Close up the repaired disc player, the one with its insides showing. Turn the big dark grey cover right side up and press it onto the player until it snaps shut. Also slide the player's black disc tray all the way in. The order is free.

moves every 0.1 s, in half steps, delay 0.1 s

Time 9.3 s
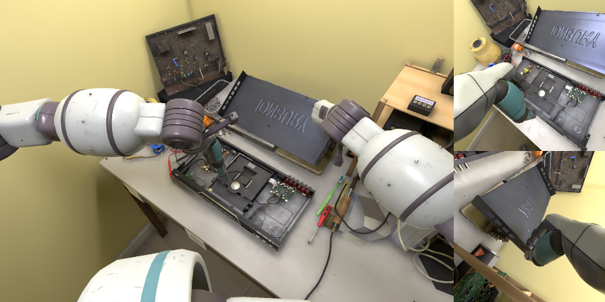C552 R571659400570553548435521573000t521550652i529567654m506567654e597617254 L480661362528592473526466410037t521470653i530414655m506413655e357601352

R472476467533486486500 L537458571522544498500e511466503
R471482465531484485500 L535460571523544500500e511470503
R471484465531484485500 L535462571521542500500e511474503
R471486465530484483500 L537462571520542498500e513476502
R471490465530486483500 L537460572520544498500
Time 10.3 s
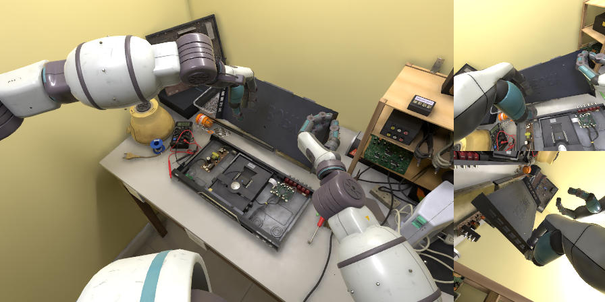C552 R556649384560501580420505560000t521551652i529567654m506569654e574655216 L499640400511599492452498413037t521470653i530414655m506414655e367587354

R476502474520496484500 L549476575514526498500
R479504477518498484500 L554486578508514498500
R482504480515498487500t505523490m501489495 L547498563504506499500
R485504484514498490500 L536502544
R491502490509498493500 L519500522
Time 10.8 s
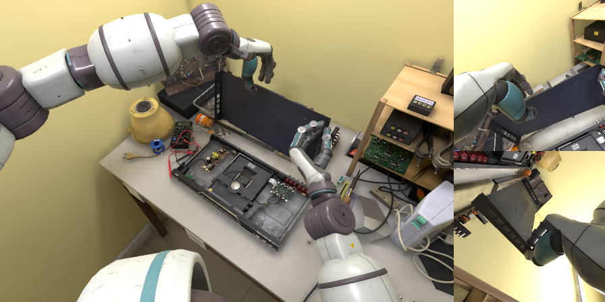C552 R550649377556480580419507558000t521551652i529567654m506569654e556670207 L510635418509600499434505425037t521470653i530414655m506414655e382587354

hold
hold
R500498500
L500502500
hold
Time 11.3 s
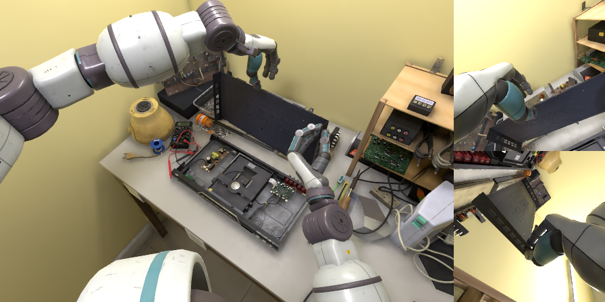C552 R549650375555475580419507558000t521551652i529567654m506569654e552673205 L513635421510600500434506425037t521470653i530414655m506414655e385587354

L501504502t500498500i500503500m500503500
L504512505498504501500t500497499i500504499m500501499e506502498
L507526509496506501500t500499500i500502500m500501500
L507542510496508501500i500501500
Rt506523490m500488493 L506554507496508501500t500495499i500504499m500502500
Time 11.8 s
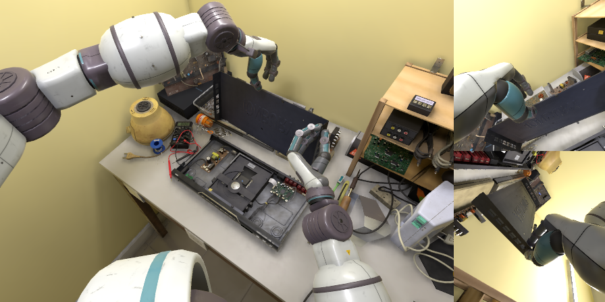C552 R549649375555475580419507558000t521551652i529567654m506569654e552674205 L513638422509600499432505426032t521468653i530417655m506415654e387588354

L499558498t500501500i500500499m500501500
L497560490t500499500i499500500e496530499
L494558487t500501501i500498501m500501500e489526499
R499498498502500499500 L494554487e489526499
R500500500 L495542491e491522498
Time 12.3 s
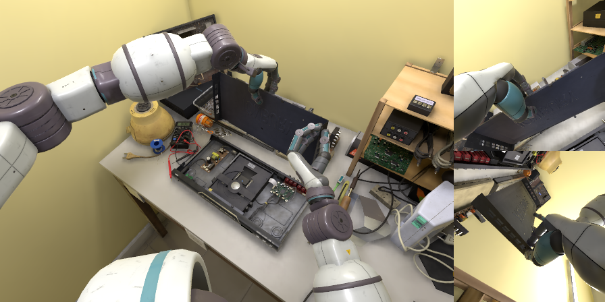C552 R549649375555475580419507558000t521551652i529567654m505569654e552673205 L514653421509600496430504429031t521468653i529417655m506416654e388597354

L498528492t500498500i500503500m500502500e496514499
L499512496t500494500i500506500m500505500
Li500506500
Lt500495500i500506500m500505500
Lt500495500i500506500m500505500
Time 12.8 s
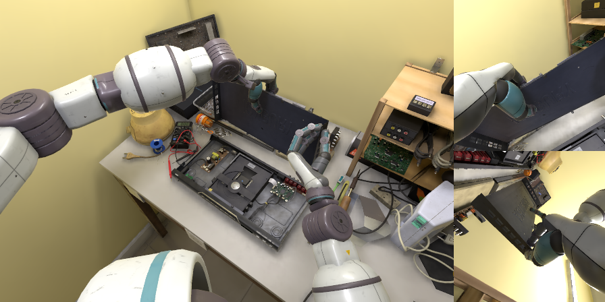C552 R549649375555475580419507558000t521551652i529567654m505569654e551674205 L513659420509600497430504429021t521463653i530422655m506421654e386600353

Lt500495500i500506500m500505500
Lt500495500i500507500m500505500
Lt500495500i500507500m500505500
Lt500495500i500506499m500505500
Lt500495500i500502499m500505500
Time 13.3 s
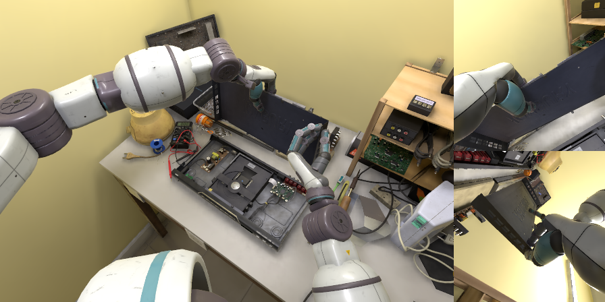C552 R549649375555475580419507558000t521551652i529567654m505568654e551674205 L513659420509600497430504429006t522456653i530431655m506428654e386600353

Lt499500500m500505500
Lt500497499i500504499m500500499
Lt501486495i499512496m500503498
Lt503475490i499518493m500506496
Lt503471488i499521491m500508496
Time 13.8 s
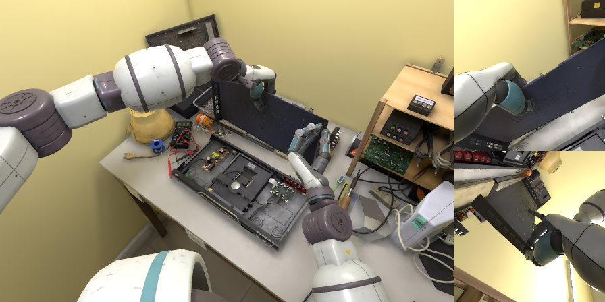C552 R549649375555475580419507558000t521551652i529567654m505568654e551674205 L513659420509600497430504429000t522453653i530433655m506432654e386600353

hold
Lm501508496
hold
Rt504515494i500490496m501492496
Rt501504499i500498499m500498499
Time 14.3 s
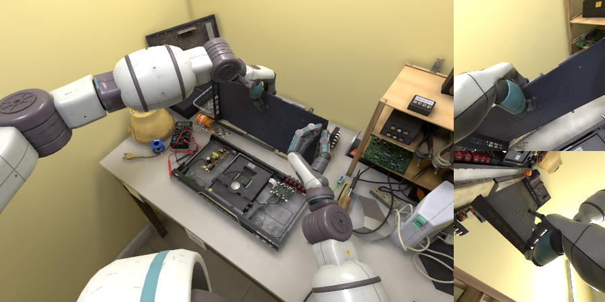C552 R549650375555475580419507558000t521551652i529567654m505568654e551674205 L513659420509600497430504428000t523452653i537435655m506433653e386600353

Rt500499500i500501500m500501500
Lt502472488i492521490
R500500500i500501500m500501500
Rt500500499i500501500m500501500
Rt500497500i500504500m500504500 Li501521491
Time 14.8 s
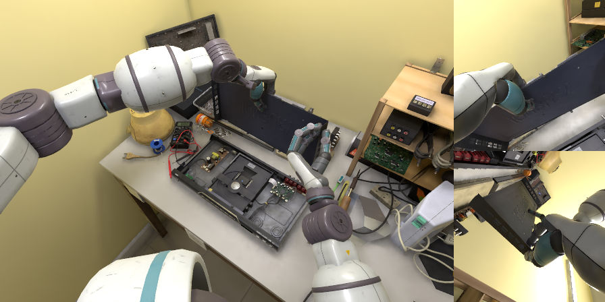C552 R549650375555475580419507558001t521549652i529569654m505570654e551674205 L513659420509600497430503429000t520452653i527434655m506433653e386600353

Rt500490501i500509500m500508500
Rt500487501i500513500m501511500
Rt501488501m501509501
Rm501505500 Lt507472488i504520491m500506497
Ri500502501
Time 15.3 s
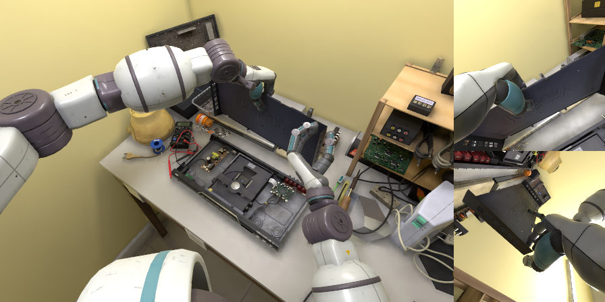C552 R549649375555475580419507558027t521535653i529582654m506582655e551674205 L513660420509600497430504429000t520452653i525434655m506434653e386601353

hold
Rt500499500
hold
hold
hold
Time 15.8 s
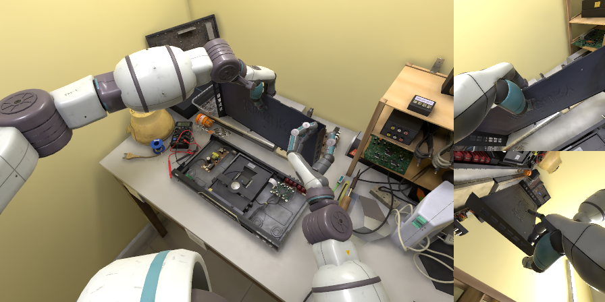C552 R549650375555475580419507558030t521533653i529583655m506583654e551674205 L513660420509600497430504429000t523452653i532435655m506433653e386601353

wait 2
Lt502472488i497520491
R499496496
R493492490
R488484479
R484476465
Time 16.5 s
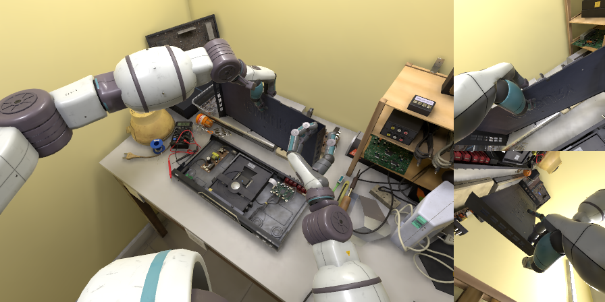C552 R548649375555475580419507558030t521533653i529583655m506583654e551674204 L513660420509600497430504429000t523452653i534435655m506433653e386601353

R491472455498500501500 L499494498
R513474451 L499490498
R534480453493500506500 L499484498
R541492461484502515500 L496478499
R537500471473504522500i500485497 L491472498504498499500
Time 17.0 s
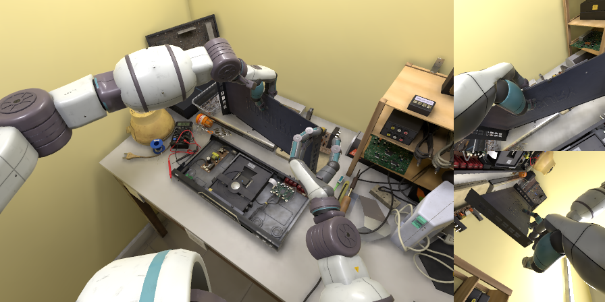C552 R549643364555478581418507557036t521533653i530596656m506583654e554665194 L514658419509600496430504429000t524453653i534436655m506432654e386600353

R533508478464504527500i499478496 L483472490510494497500t501471488i494520490
R528512482459504532500i499473495 L477476479517490493500
R529514483456504534500i499469494e594338517 L472482467523488491500i494518492e435486504
R529516485456504534500i499467494e577350522 L469488457526488490500e432496501
R532516487456504534500i499466493e560362527 L468492453528488488500e435514498
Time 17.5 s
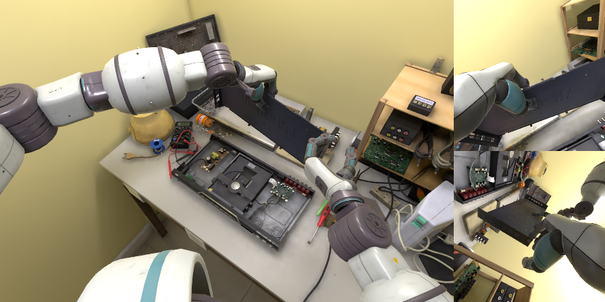C552 R556647360557518580418504557038t521533653i531599656m506583654e577630193 L513652413514599508434515427000t527453653i534435655m506433653e378597354

R532516487456506534500i499468492e548374530 L470494454527490486500t498472488i498520491m500508497e440532494
R532518489456506534500i499469491e539388533 L470494461527492484500e443544491
R532518489457506531500i499470491e531404535 L471496465527494484500e447554488
R535516490459504531500i500472491e525416536 L472496467529496483500e450560485
R537518491459504531500i500472491e519448536 L472496467529496483500e451566483
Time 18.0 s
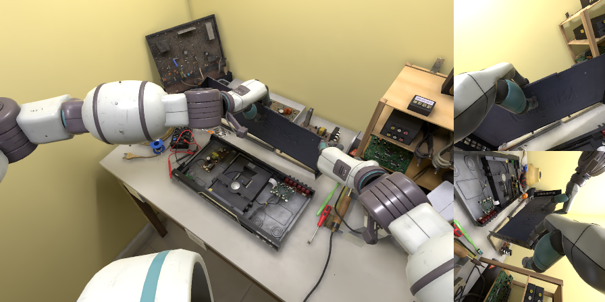C552 R561653358547561564419501558031t521533653i529586655m506583654e590600202 L509650400526591532443541429000t530452653i537434655m505435653e364605353

R537520491457506531500i500473491m500501501e515492537 L471496465528498482500e452572478
R537522491455506532500e514530540 L471496463528498482500e455578473
R540522493456504534500i500481494m500501501e511546547 L469496463530496481500e458580468
R530520497456502536500i501511504e514550556 L480496452529500479500e467582466
R529522498456502534500i501521507e515534566 L482494451529500479500t498472488i492518492m501508496e475580464
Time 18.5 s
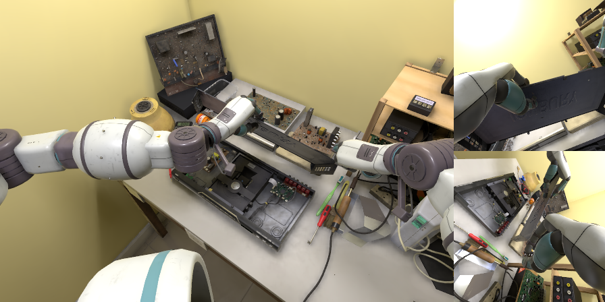C552 R568659354526590534421500561018t521533653i529560647m506584655e594599212 L503648391538575554453566441000t529452653i537434655m505434654e353624347

R527522499457504533500i501520506e514528569 L482496453529498479500e476580461
R523518500464504527500e512516557 L484498459527498480500m502511494e483572461
R516512499474502520500 L488502464522500483500t502473488i498520491e486562467
R510506499486502510500 L490502474518500489500e491544476
L493506483510500493500e495530483
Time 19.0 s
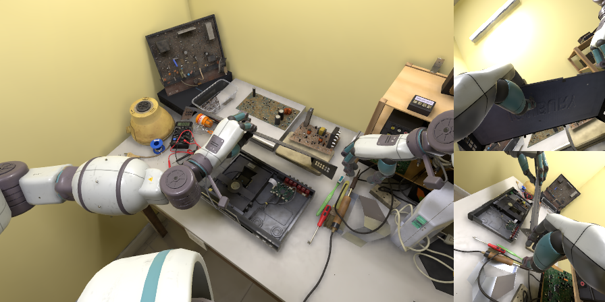C552 R573664353501600503422499562030t521533653i530583654m506584655e597606226 L499647381548554569466584459000t524451653i529433655m506434654e348642338

L498506492e499518488
L499510496503500497500e500512492
L499512498t504472488m500508495e500510494
L500510500e501508496
L500504500e501504498
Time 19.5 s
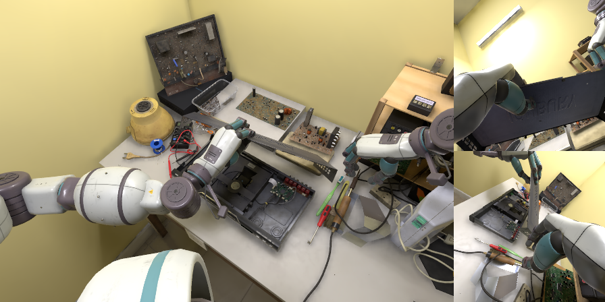C552 R573664353500600500422500563030t521533653i530583655m506584655e597605227 L498649378550548572468587463000t524452653i529433655m506434653e347647335

L499500498
hold
hold
L498498501499502498500
L496496501499506496500t505472488m500508496
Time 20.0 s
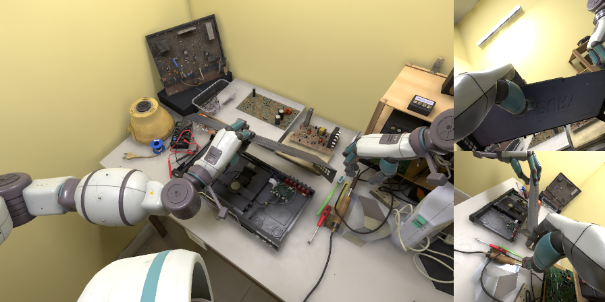C552 R573664353500600500422500563030t521533653i530583655m506584655e597605227 L498650379550548572468587463000t524452653i529433655m506434653e347648335

L493496504498510494500
L491496507495516491500
L490498509493518490500
L490496507493522490500t506472488m501507496e463486496
L488496508493522490500e463486494
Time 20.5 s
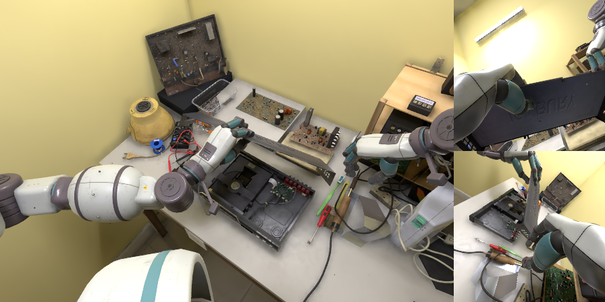C552 R573664353500600500422500563030t521533653i530583655m506584655e597605227 L498650380559549564469587463000t524452653i529433655m505434653e341647334

L488496510493522490500e468496489
L489498512491522490500e470508484
L490498509491522490500e476514482
L490496509493520490500
L491496507495518491500
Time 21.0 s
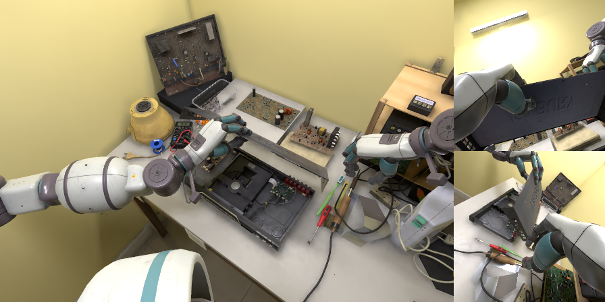C552 R573664353500600500422500563030t521533653i530583655m506584655e597605227 L496650381574548547468587462000t525452653i529433655m506434653e333645331

L493498506496514493500
L495500504496508495500
L496498501
hold
hold
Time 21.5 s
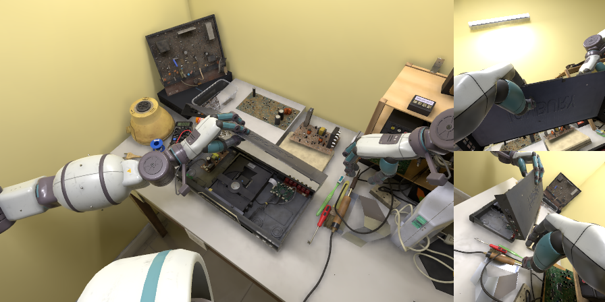C552 R573664353500600500422500563030t521533653i530583655m506584655e597605227 L495650382580546537468587462000t524452653i529433655m506434653e331649328

hold
hold
hold
L501494498
hold
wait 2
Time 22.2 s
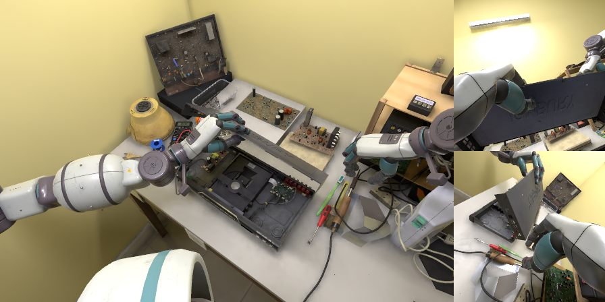C552 R573664353500600500422500563030t521533653i530583655m506584655e597605227 L495650382580546538468587462000t525452653i529433655m506434653e331649328

L499506502499502496500
L499518504
L502530506499500496500e509534481
L502532506499500496500e510536478
L501532504e511542472
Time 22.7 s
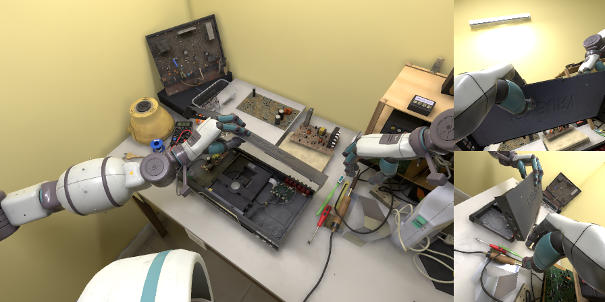C552 R573664353500600500422500563030t521533653i530583655m506584655e597605227 L495653383581545537469587462000t524452653i529433655m506434653e332654325

L499532502e511546468
L498530501e512544469
L498532501499500498500e510544468
L496526501t507472488m501506497e510538470
L493518504e506534471
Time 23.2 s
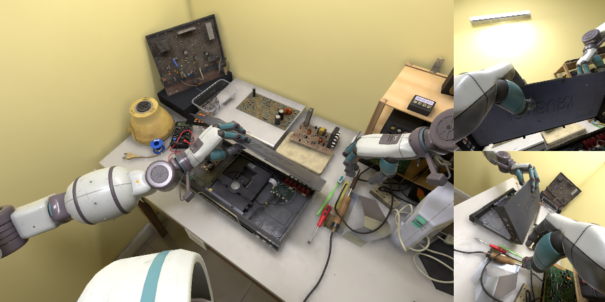C552 R573664353500600500422500563030t521533653i530583655m506584655e597605227 L495663384582545536469587461000t524452653i529433655m506434653e334663319

L491510505499500496500e505528474
L489506505e503528474
L487504506498500494500e507536467
L489508505496500493500e514548456
L491510505495500491500e527562442
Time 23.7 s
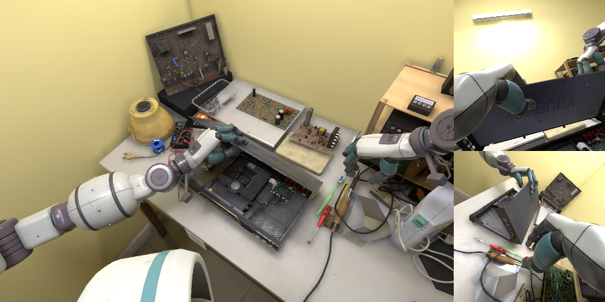C552 R573664353500600500422500563030t521533653i530583655m506584655e597605227 L493666386582544535470587460000t525452653i529433655m506434653e335670313

L491510505495498491500e529558442
L492516502496498493500e501510487
L493512496498498494500e470454540
L493506491502500493500t508472488m500507496e466444547
L492506488e478466525
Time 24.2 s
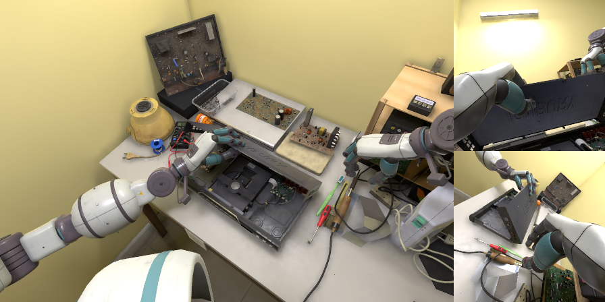C552 R573664352500600500422500563030t521533653i530583655m506584655e597605227 L491670386585541534475587457000t525452653i529433655m506434653e336674308

L498502486e490488509
L499500488501500498500
hold
hold
hold
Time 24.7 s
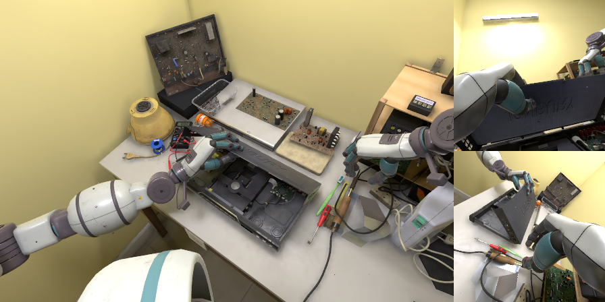C552 R573664353500600500422500563030t521533653i530583655m506584655e597605227 L490671384585539535477588458000t525452653i529433655m506434653e333671311

R485506513t500504500i500497500m500496500 L498500499501502496500
R467514528t500506500i500495500m500494500 L497504497
R445522549m500494499 L494508495502502493500
R432528561t500504500i500495500m500494499e512476569 L494510493502504493500
R424530568t500504500i500495500m500494500e511468582 L491512490503504495500
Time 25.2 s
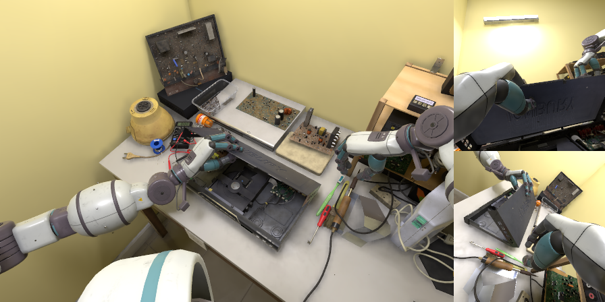C552 R567667358500600500422500563021t522538653i530579655m506578655e598604233 L489672383586537534478589460000t525452653i529433655m506434653e332669312

R422532568t500504500i500495500 L492514488504504499500
R422530570t500504500i500495500m500495500 L492514486504504501500
R422530570t500504500i500495500m500495500 L490514488505504503500
R422530570t500504500i500495500m500495500 L490516486503504503500t509472488m500507497
R422530570t500504500i500495500m500495500 L490516486504504505500
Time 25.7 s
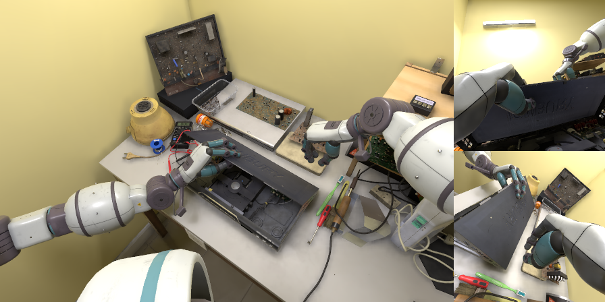C552 R549675374500600499422500563009t522543653i530572655m506571655e600596257 L487676381588535533478590463000t525452653i529434655m506433653e329665314

R422530570t500504500i500495500m500495500 L490516486504504505500
R424532568t500504500m500497500 L492518486504504505500m501506498
R428534562t499505500 L492518486502502506500
R437536556t500504499i499496499m500498499 L491518484502502508500
R458542535502502499500t501512496i499490497m500496498 L491518484504504507500
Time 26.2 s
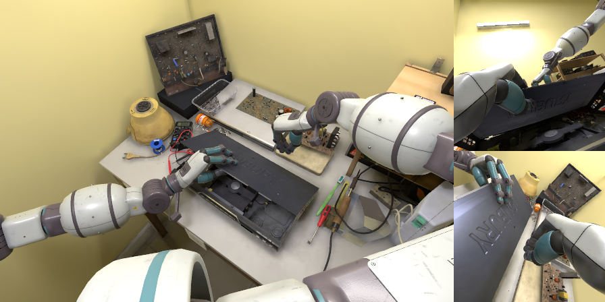C552 R527684394500600499422500563000t522549653i530566655m506565655e595588285 L484681377586538532472590468000t525452653i529434655m505434653e326663314

R479546514t502516494i499488495m500495497 L491516484504504507500
R493550498 L491516484502504506500
R496544495t501507498i500495498m500499500 L491514484502504506500
R493532490t501500499i500499499m500502501e495498512 L489514484504504505500
R490518488t500500499e496490509 L489512484504504505500
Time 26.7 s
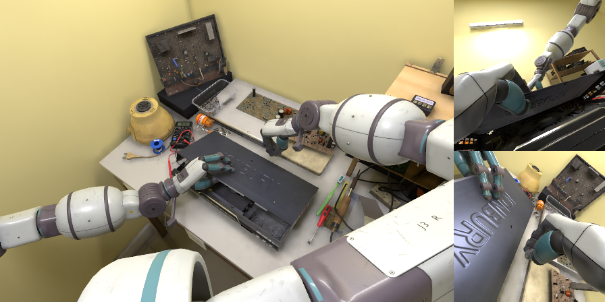C552 R520696398500600499423500563000t521552653i530564655m506562653e591587297 L482686374585542532466590472000t525453653i528435655m505434653e323661314

R490506486i500498499 L492510486502502506500
R489502484 L496506487502502506500e493490504
R492498488 L499502490e495486506
R495500491 Le497492503
hold
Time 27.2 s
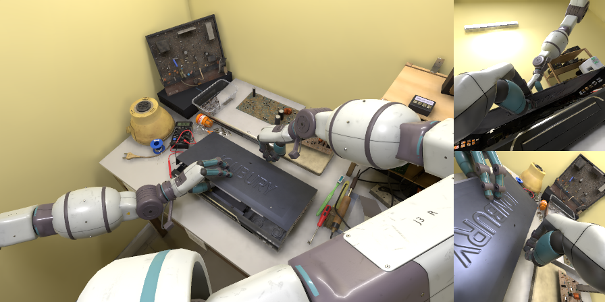C552 R518699395500600500423500563000t521550652i530565654m506563654e590585298 L480688372584544532462589476000t525453653i528434655m505434653e321658315

hold
hold
Rt501502500
hold
R499496498
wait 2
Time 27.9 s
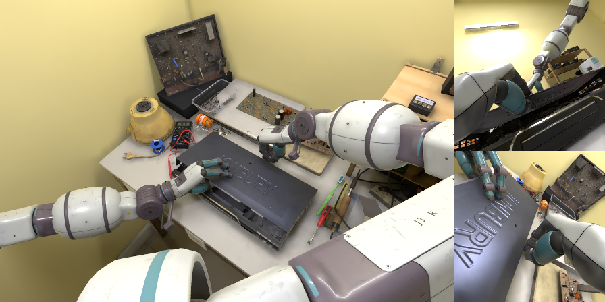C552 R518699394500600500423500563000t521550653i530565655m506563654e590585297 L480689372584544532462589476000t525453653i528434655m505434653e321658315

hold
R497500497 Lt507477491i501514494m501504498
R494500495 L500496494t502492497i500505498m500501499
R494498495 Lt500501500i499500500m500499500
R494498495 L502494493i499499500
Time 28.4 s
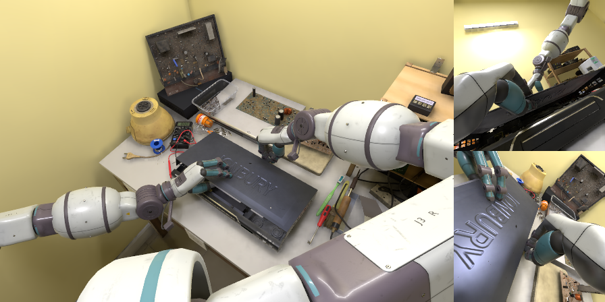C552 R517699394500600500423500563000t521550653i530565654m506563654e590585297 L480689372584544532462589475000t525455654i529434655m505434653e321658315

R493498496 L501492496499500502500i500498500m500499500
R493498496 Lt501499499i500498500m500498500
R492500494 L494496495501498502500t501500499i500496500m500496500
R491500492 L490496488501494502500t500503499i500492500m500493501
R491498490 L483498478502490501500t498503499i501492500m500493501
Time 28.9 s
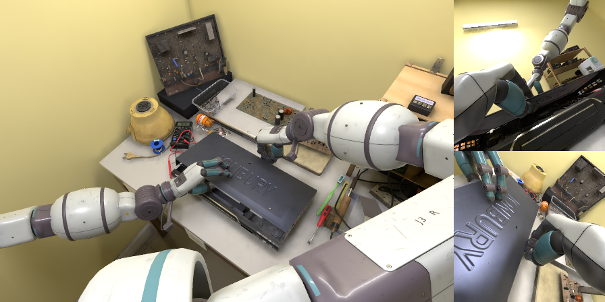C552 R516699394500600500423500563000t521550653i530564654m506563654e590585297 L479688371583545532461589475009t525460654i529431655m505431653e320659314

R491498490 L479498471502488501500t497502499
R493500490 L477498469503486503500t496500499
R493500490 L479498469503486503500t497498499m500499501
R493500490 L478502467504486501500t498496499
R491500490 L479500469504486501500t499495499
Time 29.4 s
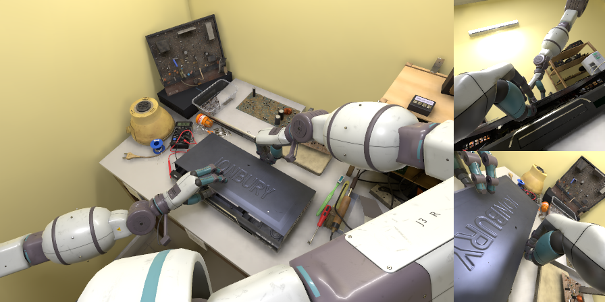C552 R515699392500600500423500564000t521550653i530564654m506563654e591585297 L474688365578546543462589473021t520465653i529424655m505424654e317671297

R491500490 L479498469504484501500t500494499
L479500469505484503500
R493500490 L479500469505486503500t501493500
R491500490500498500500 L479500471502486501500t501493500
L483498476502488501500t501492499
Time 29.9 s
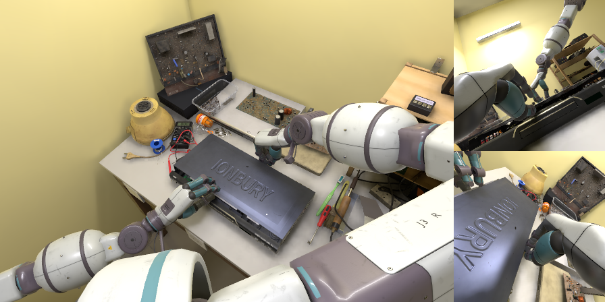C552 R514699391500600500423500564000t521550653i530565654m506563654e591585297 L468689357571546554464589471020t520464654i529424655m505424655e315681280

L489498482502492501500t501495499i500502500m501503500
R496502495 L493490491495496506500t501501500i500505500m501506500
L499478498488498510500t500503501i500505500
R499498496 L503470503483500513500i500506500m500506500
R499498498 L502470506480500516500i500506500m500506500
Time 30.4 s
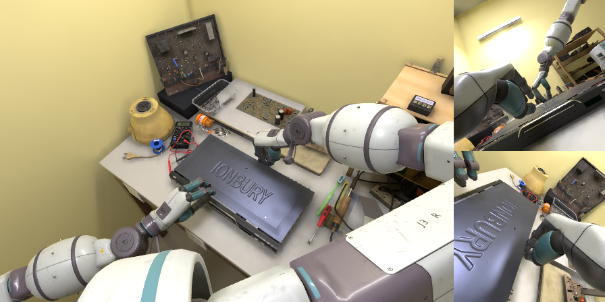C552 R514699391500600500423500563000t521550653i530565654m506563654e591585297 L466686355565552556462586465011t521460653i529428655m506430655e312681277

R500498500 L502470508478500519500t500501500i500506500m500505500e481424599
R503494503 L501474512475498522500t501494499i500503499m500501499e492426596
R506490507 L505484524470496527500t501485496i500507497m500503498e506422602
R509484510 L506490536468496534500t500496500i500501500m500501500e521416608
R507470509 L509496545465494537500t500497501e535410615
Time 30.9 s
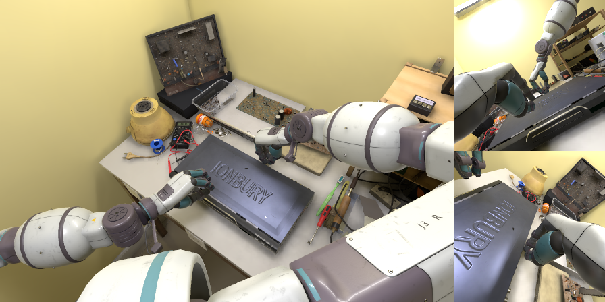C552 R515697392500600500422500563000t521550653i530565655m506563654e591585296 L467681358552574543448567447000t522453652i529437653m506436654e310663302

R503458503 L509504552462492540500t500499501e547394622
R497452488i500497499 L508506556460492543500t500495500e560382622
R490458474t501503499 L508506558460492543500t500494498i500504498m500502499e569380611
R483476449 L511506559460492543500t502484494i500511495m500505497
R480492429 L515506560465492537500t502482493i500513495m500506497
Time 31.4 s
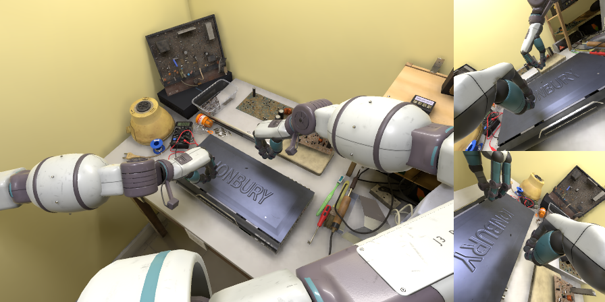C552 R514687389500600500422500563000t521550653i530565654m506563654e593585290 L467684372519597517436525427000t521450653i530436654m506437654e322637330

R476502417 L525508557473494529500t501490497i500508498m500502499
R475502414 L533510555484496517500t500499500i500502500m500499501
R473500414 L530508546492498509500t500501500i499501500m500498501
R474504418t501502500 L521508529
R479502433 L511502516i500501499
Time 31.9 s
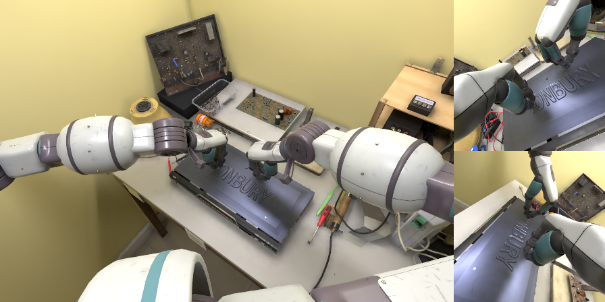C552 R508687367500600500422500563000t521550652i530565654m506563654e598593273 L473686385500600499436499423000t521451653i530436655m506437654e341623344

R486502452
R493500475 Lt501498499i500501499
hold
hold
Lt501498500
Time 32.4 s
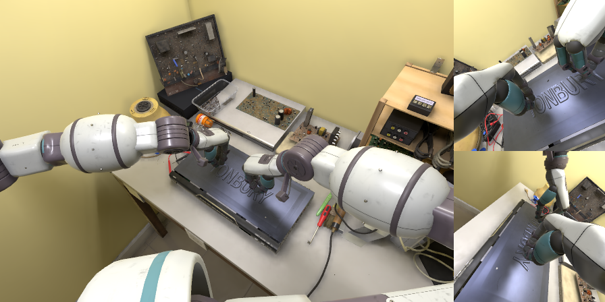C552 R506687359500600500422500563000t521550653i530565654m506563654e599598263 L474686386500600500437500423000t521451652i530436654m506437654e343623345

L500500500t501497500i500502500
R500500500
R500502500
L500502500e501494502
hold
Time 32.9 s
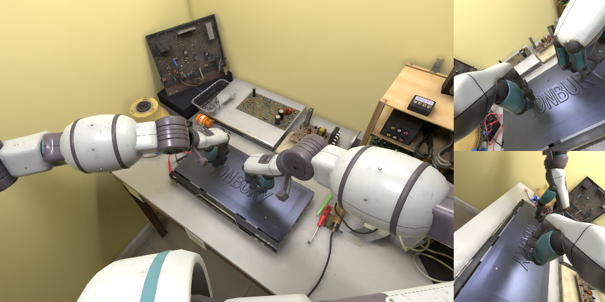C552 R506687359500600500422500563000t521550653i530565654m506563654e599597264 L474687386500600500437500423000t521450653i530436655m506437654e343623345

hold
hold
R500508500 L499506498
R502516499 L499514496500498500500
R505524496 L501522496
R505526494500498500500 L501522496
